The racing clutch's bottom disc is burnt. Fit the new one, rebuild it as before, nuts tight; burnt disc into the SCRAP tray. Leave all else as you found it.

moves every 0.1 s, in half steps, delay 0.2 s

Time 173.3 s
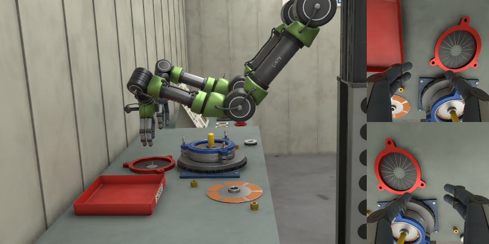C512 R473591693498600494515506599061t500460646i512538647m488537646e559559704 L464591631500600506515494599065t500543646i512463647m488460647e543559597

R559494479t500510498i500493499m500493499 L562496503t500489500i500505500m500506500
R559498479t500503500i500497500m500497500 L562498503502500500500t500494500i500504500m500505500
R559498479t500509498i500493499m500492499 L562498503t500496498i500504499m500504499
R561500479t500520493i500484496m500484496 L562498503t500498500i500502500m500502500
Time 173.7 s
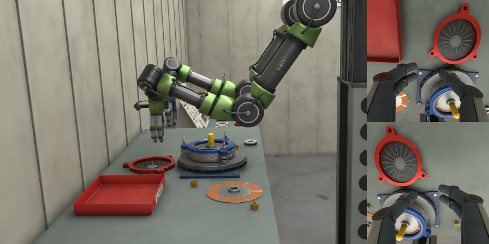C512 R481589690498600494515506599040t500472645i512528646m488529646e565564703 L473589631501600506514494599041t500529646i512471647m488472647e550563597

R559498479498500500500t500504499i500497499m500497499 L562498503t500499500m500501500
R559498479t500493502i500504501m500504501 L562500503
R559498479 L562500503
R558500477 L562500503
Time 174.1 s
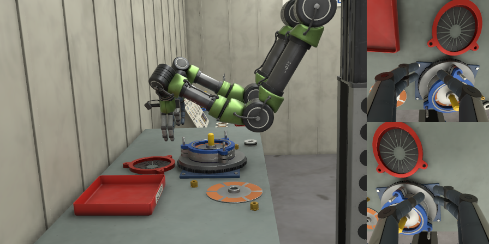C512 R491589687498600494515507599020t500483642i512519644m488519644e573568701 L483589632500600507514493599036t500527646i512474647m488474647e557568596

R558500477 L562498503
R559500479 L562498503
R559500479 L562500503502500498500
R561500479 L562500503
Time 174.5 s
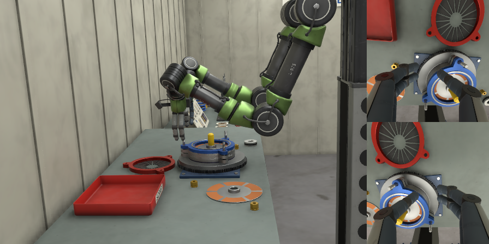C512 R500589683498600493514507599036t500473645i512526646m488526646e580572700 L492589633500600507514493599036t500527646i512474647m488474647e565572595

R559498479 L562500503
R559500479498498500500 L562500503
R559502479 L562502503
R557508479 L560508503
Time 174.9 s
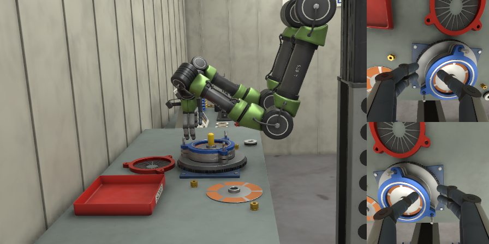C512 R509589680498600493514507599036t500473645i512526646m488526646e588575698 L502589633501600507514492599036t500527646i512474647m488474647e573575594

R555514480 L558514503
R551526482 L552526504502500500500
R545534484 L546534502
R533544487 L534544501
